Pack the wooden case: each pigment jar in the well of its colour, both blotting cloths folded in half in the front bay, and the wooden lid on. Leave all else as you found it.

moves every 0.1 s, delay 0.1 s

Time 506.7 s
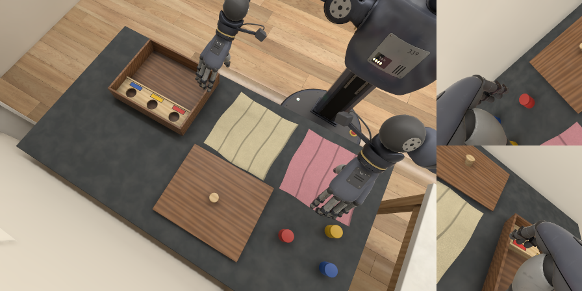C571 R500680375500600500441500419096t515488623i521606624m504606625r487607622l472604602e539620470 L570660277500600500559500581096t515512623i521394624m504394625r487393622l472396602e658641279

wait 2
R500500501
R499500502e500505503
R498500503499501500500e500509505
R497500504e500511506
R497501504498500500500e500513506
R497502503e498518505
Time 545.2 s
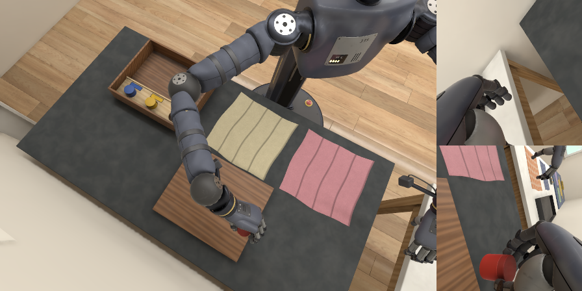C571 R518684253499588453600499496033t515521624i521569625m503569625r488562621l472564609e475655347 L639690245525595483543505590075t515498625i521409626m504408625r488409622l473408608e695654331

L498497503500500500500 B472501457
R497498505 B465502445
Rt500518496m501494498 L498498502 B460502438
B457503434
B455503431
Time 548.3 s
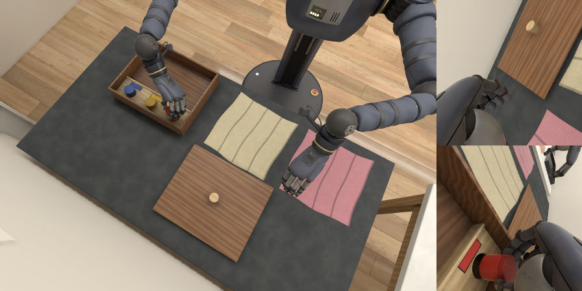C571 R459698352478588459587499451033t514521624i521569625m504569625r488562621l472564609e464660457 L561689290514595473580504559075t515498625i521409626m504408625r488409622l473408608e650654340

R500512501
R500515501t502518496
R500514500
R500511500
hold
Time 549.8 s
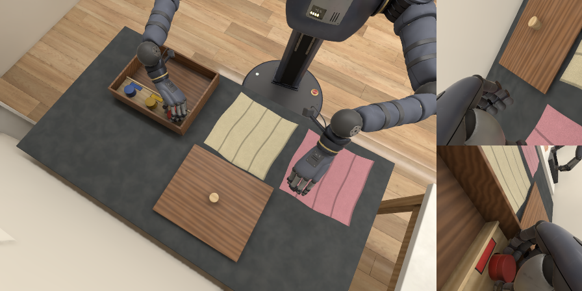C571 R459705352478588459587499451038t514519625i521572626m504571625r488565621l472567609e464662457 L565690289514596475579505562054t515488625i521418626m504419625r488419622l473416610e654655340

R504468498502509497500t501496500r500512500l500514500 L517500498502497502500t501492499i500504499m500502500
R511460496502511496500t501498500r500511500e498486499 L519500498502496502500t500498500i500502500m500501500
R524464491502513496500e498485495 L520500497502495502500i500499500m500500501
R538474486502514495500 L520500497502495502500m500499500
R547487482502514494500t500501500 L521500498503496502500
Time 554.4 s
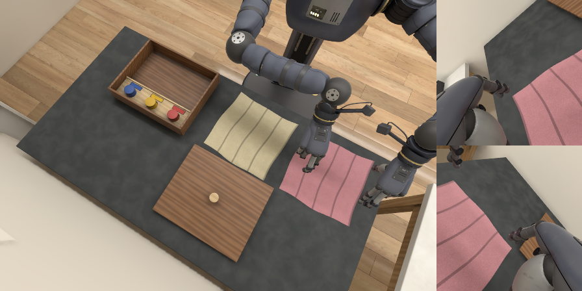C571 R573689310499600500478499402096t515489623i523602626m506605626r490540570l478538568e517656384 L617689284501600498547501589096t515512623i523394624m506394625r490460566l479461560e693656351

R500501500t500508502i500499500m500496500r500501496l500500497 L500501500t500492501i500504501m500504500
R500506500t500514502i500491500m500488500l500501497 L501507500t500486501i500512501m500512500
R501514500t500513501 L502514500t500492501i500513501m500512500
R502523499t500503500m500490500 L502522500t500495500i500504500m500510500
R502529499t500501500i500500499m500496500 L502529500t500497500i501503500
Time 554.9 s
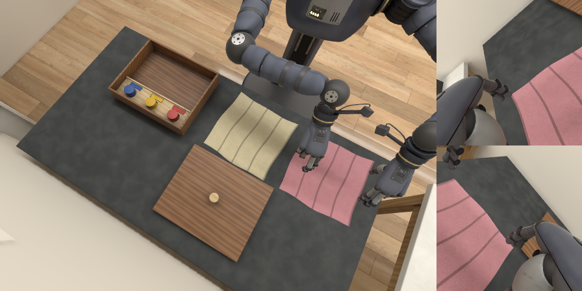C571 R573692309499600500478499402079t515500625i523593627m506596626r490540566l479539560e517658385 L617692284501600498547501589081t515501624i523406626m506404625r490460566l479461560e693658352

R502532500t500501500i500501500m500499500 L503533501t500494500i501500500m500501500l500500499
R502532500t500509500i500498500m500498499r500500498l500500499 L503532500t500498500i500502500m500501500e504507504
R502529500t500499500i500501500m500500499r501500500l501500500 L502528500t500495500m500503500
R501524500t500504500i500496500m500496500r500500499l500500499 L501524500t500501500i500501500m500501500
R501518501t500498499i500500499m500500501r500500501l500500501 L500519501l500500501
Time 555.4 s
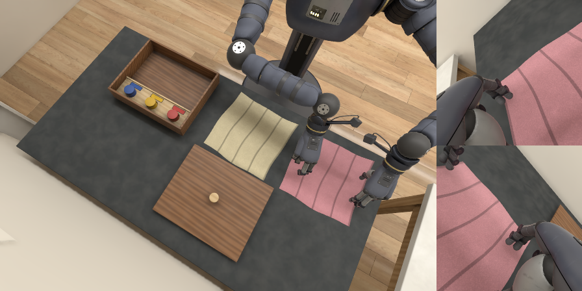C571 R575709309499600500478499402072t515505625i524592626m506591625r490540565l479539559e519667386 L618709283501600498547501589073t515496624i524408626m506409625r490460566l479461559e694663353

R500512500 L500513501
R500506500i500501500m500502500
R500502501 L500502500
hold
Rt500499500 Lm500499500
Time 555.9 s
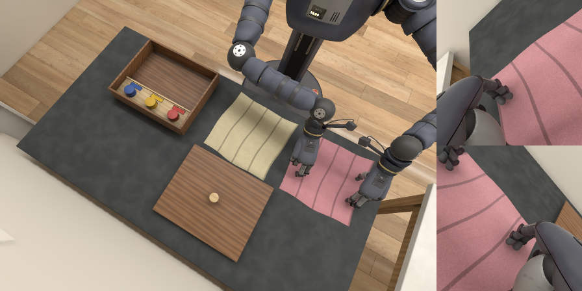C571 R575714309499600499478499402073t515504624i524591625m506591625r490540566l478539560e519670387 L618714284501600498546501589074t515497624i524408626m506409625r490460566l479461560e694665354

Rt500506501i500496500m500496500 Lt500496500i500503500m500504500
R500501499t500506500m500495500 Lt500495500i500504500m500505500
R501501499i500496500 L499502501
Ri500495500m500495500 Lt500494500i500504500m500505500
R500501499t500505500m500495500 Li500504500m500505500
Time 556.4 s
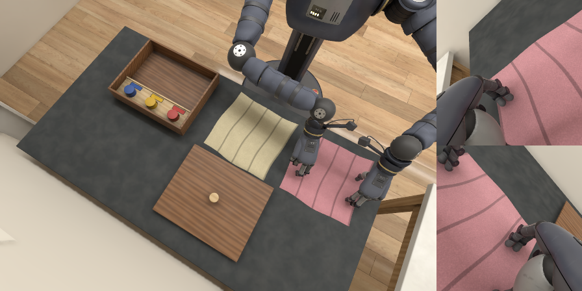C571 R575714309499600500478499402065t515507624i524587625m506588625r490540566l478539560e519670387 L618714284501600498546501589069t514496624i524412626m506412625r490460566l479461560e694665354

Rt500505500i500496500m500495500 Lt501494500m500505500
Rt500506500i500495500m500495500 Lt501494500i500504500m500505500
Ri500495500m500495500 Lt501494500i500504500m500505500
Rt500505500i500495500m500495500 Lt501494500i500504500m500505500
Rt500505500i500495500m500495500 Lt501494500i500504500m500505500
Rt500505500i500495500m500495500 Lt501494501i500505500m500505500
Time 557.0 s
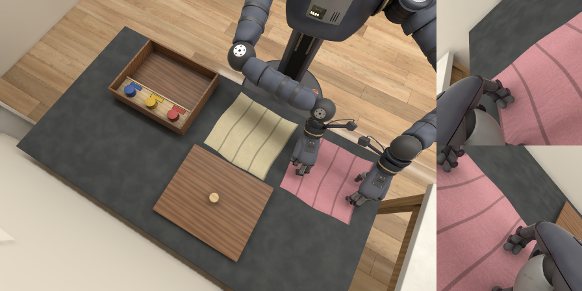C571 R575714309499600499478499402054t515511624i524579626m506582625r490540566l478539560e519670387 L618714284501600498547501588060t514492624i524417626m506417625r490460566l479461560e694665354

Ri500495500m500495500 Lm500505500
Rt500505500i500495500m500495500 Lt500494500i500505500m500505500
Ri500494500m500495500 Lt500496500i500505500m500505500
Rt500505500i500494500m500495500 Li500506500m500505500
Ri500493500m500495500 Lt501495500m500505500
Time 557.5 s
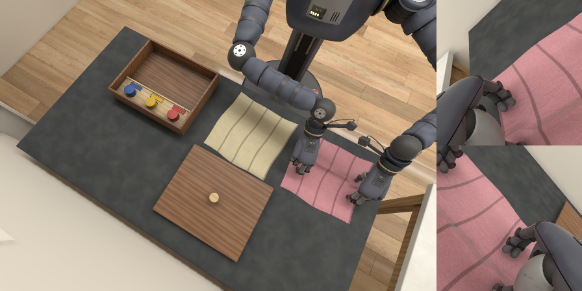C571 R575714309499600499478499402044t515515624i524574626m506575626r490540566l478539560e519670387 L618714284501600498547501589052t514490625i524422626m506424625r490460566l479461560e694665354

Rt500505500i500493499m500495500 Li500506500m500505500
Rt500505500i500492499m500495500 Li500507500m500505500
Rt500505500i499492499m500495500 Lt500494500m500505500
Ri500494500m500495500 Lt500494500i499508499m500505500
Rt500506500i500495500m500494500 Lt500494500i499503499m500505500
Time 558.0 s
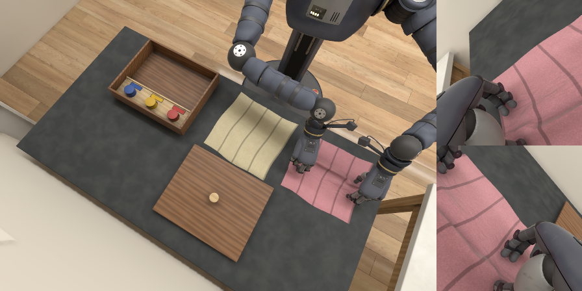C571 R575714309499600499478499402032t515519624i524565625m506567626r490540566l478539560e519670387 L618714284501600498546502589042t515486625i524426626m506432626r490460566l479461560e694665354

Ri500495500m500494500 Lt500494500m500505500
Rt500507500i500494500m500494500 Lt500494500m500506500
Rt500508500i500495500m500494500 Lt500493500m500506500
Rt501503500i500495500m500494500 Lt500492500m500506500
Ri500494500m500494500 Lt500491499m500506499
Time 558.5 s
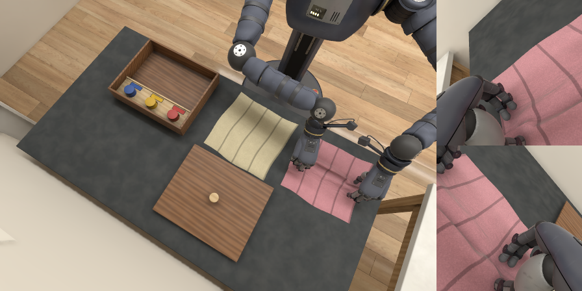C571 R575714309499600500478499402020t514522625i524557626m506558626r490540566l478539560e519670387 L618714284501600498546501589033t515482625i523429625m506440626r490460566l479461560e694665354

Ri500494500m500494500 Lt500490499m500506499
Rt500502499i500494499m500494499 Lt500490499m500506499
Ri499494498m500494499 Lm500505500
Rt501511498i499497499m500498498l500500499 Lt500491499m500504500
Rt501517497i498497499m500497498r500500497l501500497 Lt501491499m500505500
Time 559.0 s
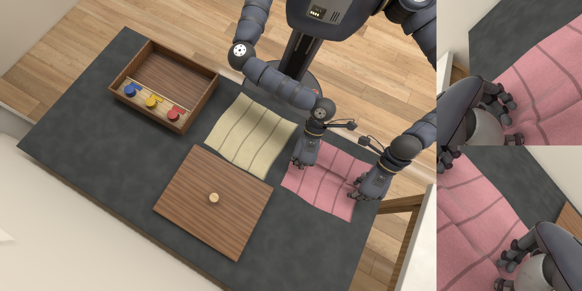C571 R575714309499600500478499402011t515522625i524548625m506549625r490540566l478539560e519670387 L618714284501600498546501589024t514477625i523429625m506448625r490460566l479461560e694665354

Rt502520495i498496498m499496497 Lt501491499
Rt500502501i501499500m500499502r500500501l500500501 Lt501491499
Rt500500501i501501500m500501501r500500502l500500502 Lt500491499
Rt500506499i500498499m500499499r500501500l500500501 Lt500491499
Rt501514496i498493497m499494497r500500497l501500497 Lt500491499
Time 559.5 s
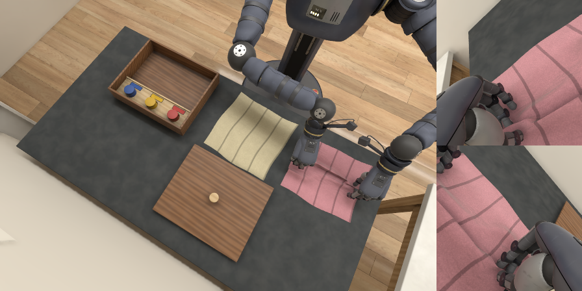C571 R575714309499600499478499402000t515532624i524548625m506547625r490540565l479539559e519670387 L618714284501600498547501589017t515473625i523429625m506453625r490460566l479461560e694665354

Rt501515495m499493497r500500497 Lt500491499
Ri498495498r500500497 Lt501491499
Rr500500497l501500498 Lt501490499
Rl500500498 Lt501489499
Rr500500497l500500498 Lt501489499
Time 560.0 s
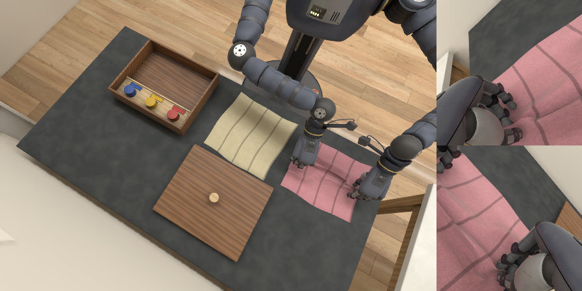C571 R575714309499600499478499402000t515533624i523546624m505546624r490540561l479539556e519670387 L618714284501600498547501589014t514470626i523429625m506453625r490460566l479461560e694665354

Rl500500498 Lt501487498
Rr500501497l500501498 Lt500486498
Rt501514496l500501498 L500504498t501488497i500501500
Rt501513497i498495498m501496498 Lt501484496i500503500m499505498r500500499l500500499
Rt501512497i499496498r499501499l500501499 Lt501480493i500506499m499507496r500500497l500500497
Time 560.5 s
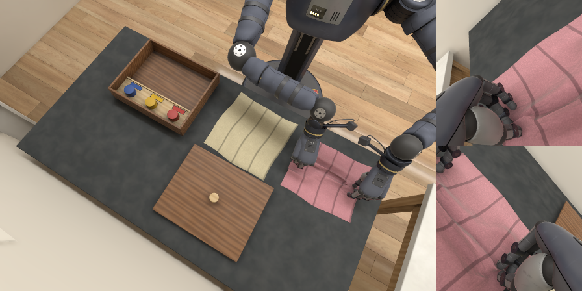C571 R575714309499600499478499402000t515533624i523546624m505546624r490541558l479540553e519670387 L618714284501600498547501589012t515467627i523430625m507451626r490460566l479461560e694665354

Rl500501499 Ll501500497
Rr500501499 Lr500500497
Rr500502499l500501499 Lt499487496m499507497r500500497l501499498
Rm499496498 Ll500500498
Lr500500497l500500498
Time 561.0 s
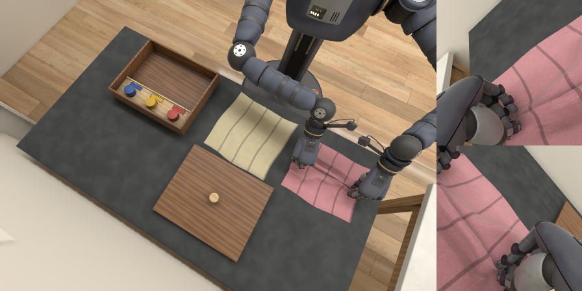C571 R575714309499600499478499402000t515533624i524545624m507546625r490542556l478542551e519670387 L618714284501600498547501588002t517461625i523435624m506451626r490460562l479460556e694665354

R500501499 L501502499i500499500r500500497l500500498
R500499499 L501500499l500499498
R500495499t501511497 L500496499r500499498l500499498
R500488499e498490498 L500489499r500499498l500499498
R501481500i499498499 L500481500l500499498
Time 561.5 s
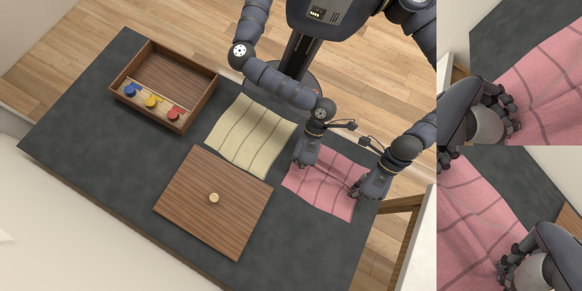C571 R575713309499600500478499402000t515533624i523544624m506546625r490543556l478542551e519670386 L618713284501600498547501589001t518459625i523434624m506451627r490460558l478459553e694665354

R500475501 L499474501r499499499
R500474501 L499473501
R500478500 L500478500r500498499
R501485500 L500485500
L500493500
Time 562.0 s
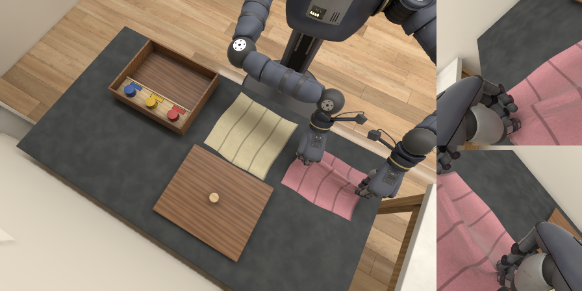C571 R575701309499600499478499402000t515533624i523544624m506546625r490543556l478542551e519663385 L618701284501600498547501589000t518458625i523434624m506451627r490458556l478458551e694661353

R500498500
R499500500 Lr499499500
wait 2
R500495500 L500495500
R500487500 L500487500
R500475500 L500475500500501500500
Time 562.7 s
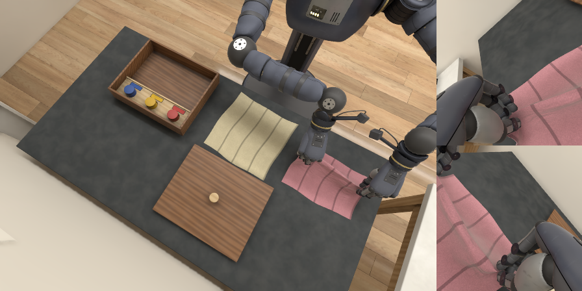C571 R575699309499600500478499402000t515533624i523544624m506546625r490543556l478542551e519662385 L618699284501600498547501589000t519457624i523434624m506451627r490457556l478458551e694660353

R500463501 L500463501
R498455502500501500500e501473497 L498454501500502500500e496481495
R496451502e500472498 L496451502
R487454505500500499500e492475501 L488454507
R474461508500497499500 L477461515501499500500
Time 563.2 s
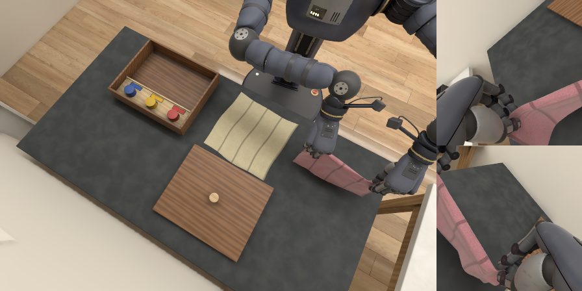C571 R574678309499600499477499403000t515533624i523544624m506545625r490543556l478542551e519651383 L617679284501600498549501587000t519457624i523434624m506451627r490457556l478458551e692652351

R462473511500494500500 L467472521501496500500
R454486512501492500500 L461485526500493500500
R451495512501491500500 L459495529500491500500
R452498512500491500500 L458499529500491500500e471494489
R452500513500491500500 L458500529500492500500e466493489
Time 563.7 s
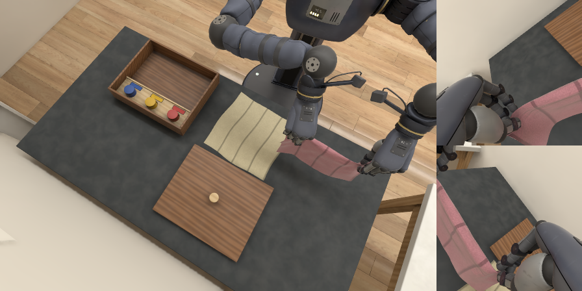C571 R554666315499600500489500401000t515533624i523544624m506545625r490543556l478542551e502648391 L600666296501600499540501592000t519457624i523434624m506451627r490457556l478458551e680647345

R452500513500490499500 L458499530500492500500e463493490
R453500512501490499500 L458500530501492500500e459494491
R454500512501491500500 L458500529501492500500e457493494
R456500512500491500500e476505526 L458501529500492500500e455491496
R456501511500491500500 L458500528500492500500
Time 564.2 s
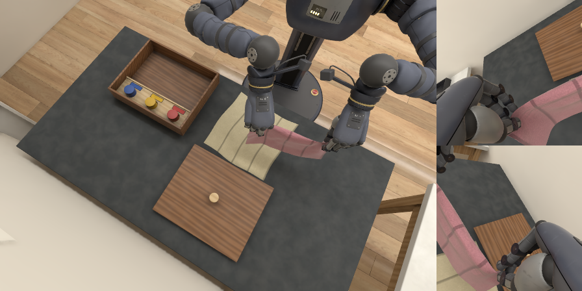C571 R528665322500600500507500400000t515533624i523544624m506545625r490543556l478542551e484651406 L576666313501600500525500597000t519457624i523434624m506451627r490457556l478458551e660643340

R455498511500491500500 L457498529500492501500e453486502
R457501512501491500500 L458500530500492500500e456473507
R459500511500492500500 L460500527500492500500e457464512
R462500510500492500500 L462500525500492500500e460464516
R469499509500493500500 L469499521501494501500e467474515
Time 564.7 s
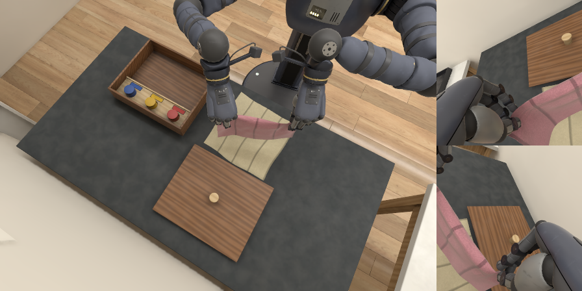C571 R504666328500600500524500403000t515533624i523544624m506545625r490543556l478542551e475653419 L553666328501600499510500600000t519457624i523434624m506451627r490457556l478458551e635631343

R479500506500495500500 L479499515500496501500
R489500503 L489500508
L496500502
R500499500
hold
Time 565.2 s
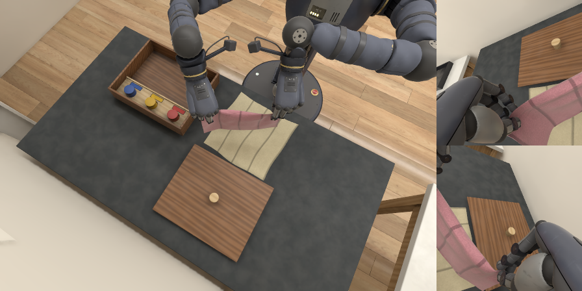C571 R493666331500600500531500405000t515533624i523544624m506545625r490543556l478542551e473653423 L543666335501600499503501600000t519457624i523434624m506451627r490457556l478458551e623625348

hold
hold
hold
B500500497
B500500487
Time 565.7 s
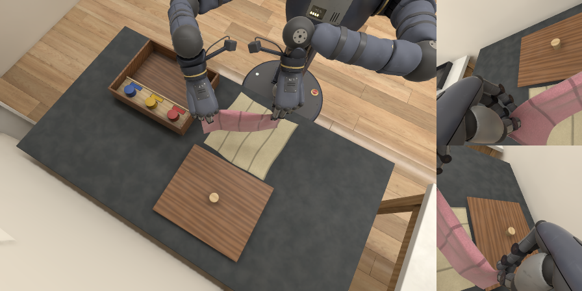C571 R493666331500600500531500405000t515533624i523544624m506545625r490543556l478542551e473653423 L543666335500600500503500600000t519457624i523434624m506451627r490457556l478458551e623625347

B500500473
R498500501 L498500502 B500500459
R497500502 B500500448
B500500440
B500500433
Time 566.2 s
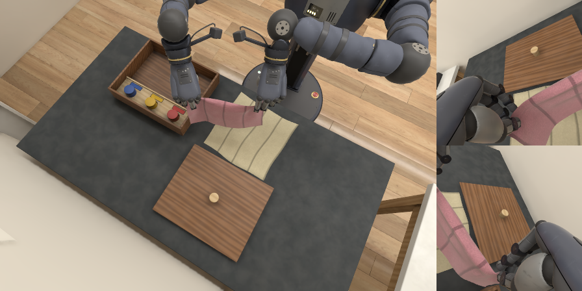C571 R479666345500600500519500402000t515533624i523544624m506545625r490543556l478542551e469653438 L529666343500600500515500599000t519457624i523434624m506451627r490457556l478458551e610625346

R501500501 L500499501 B499500428
R500500501 B499500426
B500500427
B500500430
B499500435
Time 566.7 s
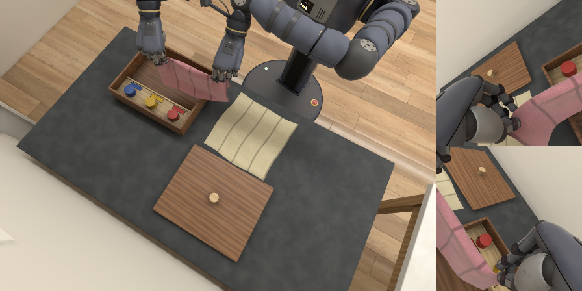C571 R453666384500600500492500400000t515533624i523544624m506545625r490543556l478542551e469653476 L500666369500600499541500591000t519456624i523434624m506451627r490457556l478458551e579625349

L501500499 B499500442
B500500452
B500500463
R501500498 B500500476
L501500498 B500500489
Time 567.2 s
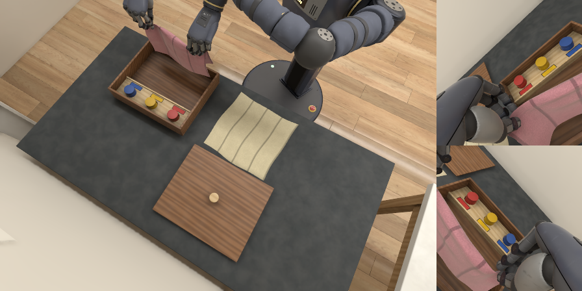C571 R441666416500600500472500404000t515533624i523544624m506545625r490543556l478542551e476653503 L484666392500600499559501581000t519456624i523434624m506451627r490457556l478458551e557625357

R502499497 L502500497
hold
R500500499
L500499501
hold
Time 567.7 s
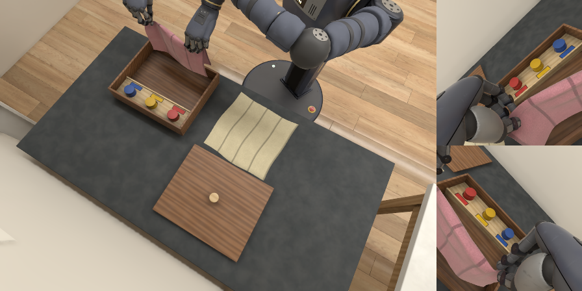C571 R441666419500600500470500405000t515533624i523544624m506545625r490543556l478542551e477653505 L483666393500600499560500580000t519456624i523434624m506451627r490457556l478458551e556625357

hold
L500500500
hold
hold
hold
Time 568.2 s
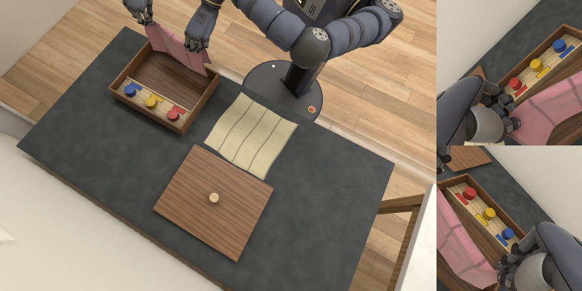C571 R440666419500600500470500405000t515533624i523544624m506545625r490543556l478542551e477653505 L483666394500600499560500580000t519456624i523434624m506451627r490457556l478458551e556625357

hold
hold
hold
hold
hold
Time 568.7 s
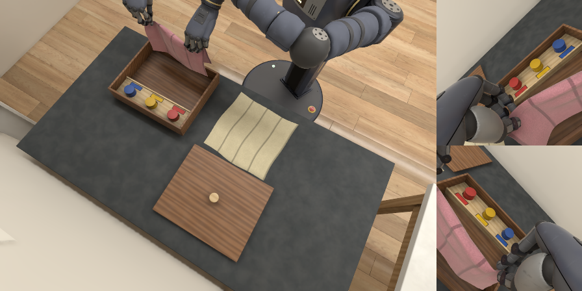C571 R440666419500600500470500405000t515533624i523545624m506545625r490543556l478542551e477653505 L483666394500600499560500580000t519456624i523434624m506451627r490457556l478458551e556625357

hold
hold
hold
R500507500 L500507499
R500515500 L499515499
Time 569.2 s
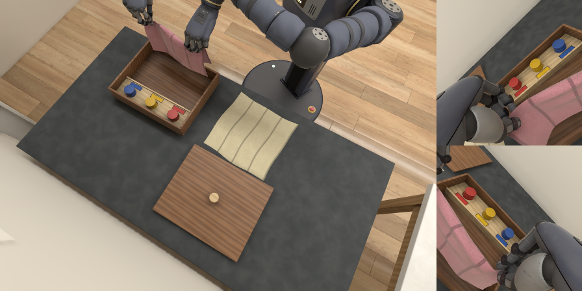C571 R440666419500600500470500405000t515533624i523545624m506545625r490543556l478542551e477653505 L483666394500600499560501580000t519456624i523434624m506451627r490457556l478458551e556625357

R500521500 L499520499
R500523500 L500523500
R499523497 L499523497
R497522493 L497522493
R495521490 L495522490
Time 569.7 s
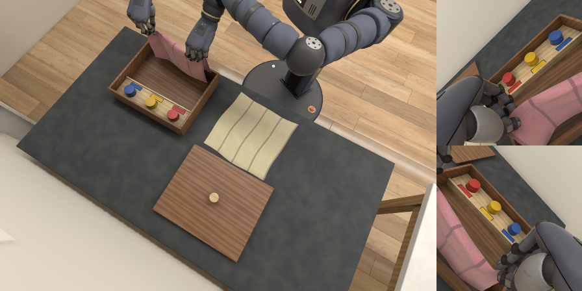C571 R440678418500600500470500405000t515533624i523545624m506545625r490543556l478542551e477659507 L482678393500600499560501580000t519456624i523434624m506451627r490457556l478458551e555631356

R494520490 L495521490
R496520493 L496520493e501507497
R498520495 L497520495
R495521491 L495520491
R490523485 L491523484
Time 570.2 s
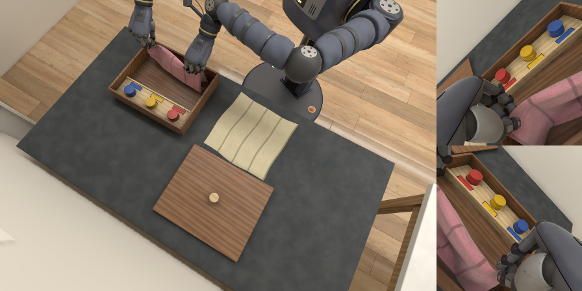C571 R437689414500600500470500405000t515533624i523545624m506545625r490543556l478542551e478664504 L480689388500600499560501580000t519456624i523434624m506451627r490457556l478458551e555637354

R488526479 L488526478
R487528476 L486527476
R486527476 L486527476
R487524477 L487525478
R489521481 L489521481
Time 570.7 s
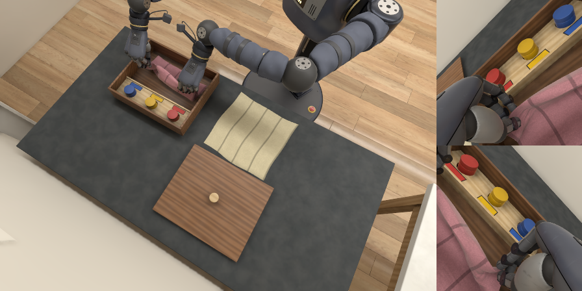C571 R430704402501600500470500405000t515533624i523545624m506545625r490543556l478542551e478668492 L473704376500600499560500580000t519456624i523434624m506451627r490457556l478458551e555645352

R491516485500501501500 L491516485e499506501
R494511490e501498487 L495511490
R497506495 L497506495
R499502498 L499503498
hold
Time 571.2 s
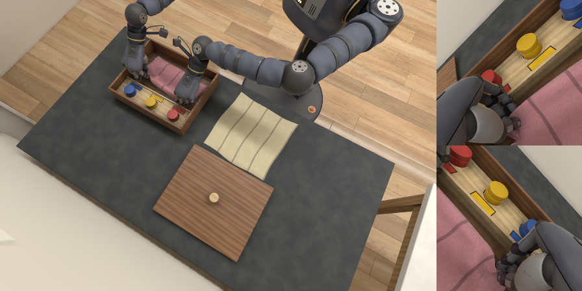C571 R427710396500600500469500405000t515533624i523545624m506545625r490543556l478542551e480669482 L469711370500600499560500580000t519456624i523434624m506451627r490457556l478458551e555649352

hold
hold
R500499500t501507498i500502500m500501499r500500501l500500501 L500499500t497496498i500498500m500503497
R500498500t500492501i504519504m501519503r500499502l501498502 L500498500t496514502i500489502m501485501r500500503l501501503
R500498500t500475501i504539504m500533503r500499505l501499505 L500498500t496534501i500478501m501469501r501504506l501503505
R500496500t500469500i501542501m500540500r500498505l501498504 L500496500t497537501i501477500m500461499r500503509l500502504
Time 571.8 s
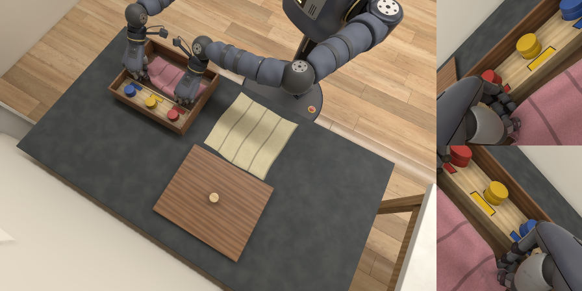C571 R427710395500600500469500405008t515531625i525552626m507556626r490542557l478541552e480669482 L469711370500600499560500580010t517461625i523430625m507443627r490457558l478459553e555649352

R500490500i498531498m500531498r500499504l500499503 L500489498t499530499i500477499m500470498r500502506
R500482498i497515496m499526498 L499482496i500487499m499475497r500499503l500500502
R503472496m499517498r500500502l500500502 L502472494t499507499i500495500m499484498r500500502
R508461494m499508499r500500502 L507462492500499500500m499494499r500500501
R521462490m500499501r500500502 L521463488i500502500m500502501l501500502
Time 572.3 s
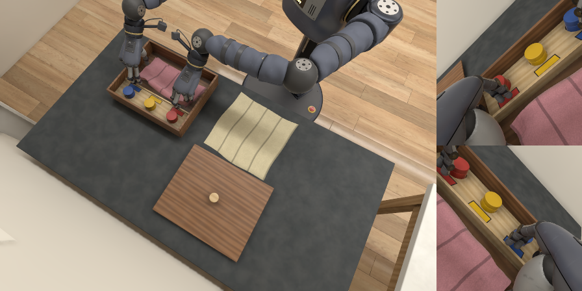C571 R427700395500600500469500405076t515503624i524591626m506596624r490541563l478540557e479665482 L470700369500600499560501580078t515498625i524406625m506403624r490460566l478461557e556645351

R533471483m500495501r500500502l500500502 L533472481500499500500i500502500m500505501e527480473
R540486477 L540485476i500502500m500504501
R544496474500499500500l501500501 L544496473500499499500l500500501
R545501475r500499501 L545501473500499499500
R545500476l501499501e502500490 L544501474500499499500
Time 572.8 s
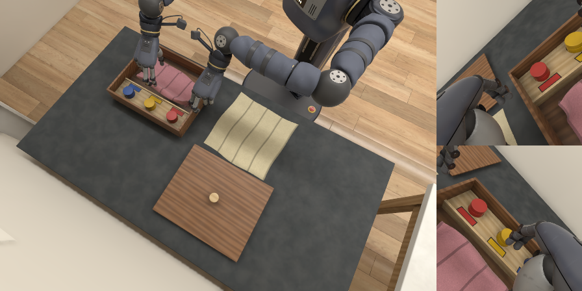C571 R447690384499600500470500405074t515502624i524591626m506592625r490541565l479540559e478663480 L490690357500600499559501581075t515498624i524408625m506408625r490460566l479461559e571638337

R546500475e503500486 L545500474500499499500
R545500475 L545501473500499499500
R545501474 L544501473500499500500e547499482
R545501475 L544501473500499500500e549499485
R545501476 L545500474500499499500e551501488
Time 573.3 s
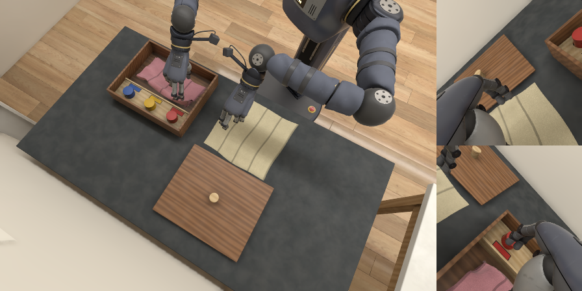C571 R472690370500600500470500405074t515502624i524591626m506592625r490540566l479539560e481663472 L514691342500600499557501582075t515498624i524408625m506408625r490460566l479461559e596638324

R545501475 L545501474500498499500
R545500475 L544501473
R544501475 L544501473
R544505475 L544505474500499499500
R541512478500499501500 L540512476
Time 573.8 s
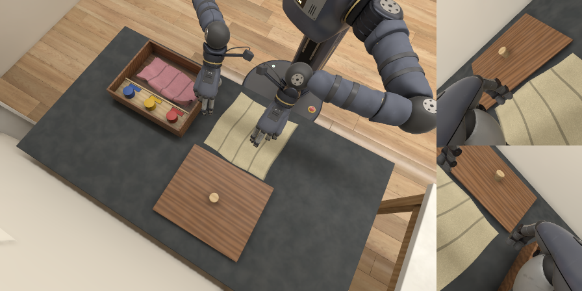C571 R497691356500600500470500405074t515502624i524591626m506592625r490540566l479539560e487664457 L539691328500600499555501583075t515498624i524408625m506408625r490460566l479461559e626641320

R529527484 L529527483499498500500
R516540491e509518495 L516540490e516510503
R506543497e505519502 L506542496500499499500e503508501
R500536500499499500500 L501536499500498499500e496506498
R499526500 L500526501e495505498
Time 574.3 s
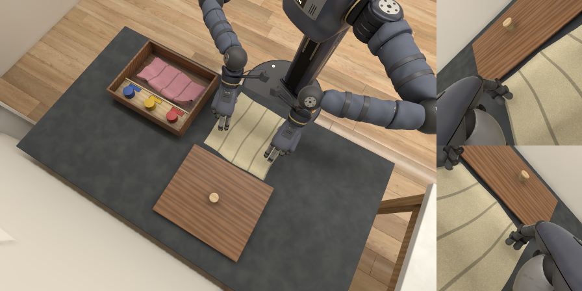C571 R508709350499600500471500404074t515502624i524591626m506592625r490540566l479539560e493671450 L550709321501600498553501585075t515498624i524408625m506408625r490460566l479461559e641647322

R500516500 L501516501e497504500
R501508501 L500507500e498503501
R500502501 L500502500
Lt501499500
Rt501499500
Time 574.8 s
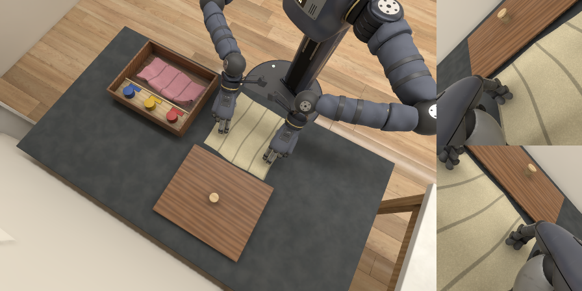C571 R508715350499600500472499404073t514503624i524591626m506592625r490540566l479539560e494675451 L550715321501600498552501585075t515498624i524408625m506408625r490460566l479461559e639649321

Rt501505500i500497500m500496500 Lt501495500i500505500m500505500
Ri500496500m500495500 L499502501t500494500i500506500
R500501499t500506500i500496500m500495500
Rt500506500i500496500m500495500 Lt501493500i500506500m500505500
R500501499i500496500m500495500 Lm500505500
Rt501506500i500496500m500495500 Lt501493500i500505500
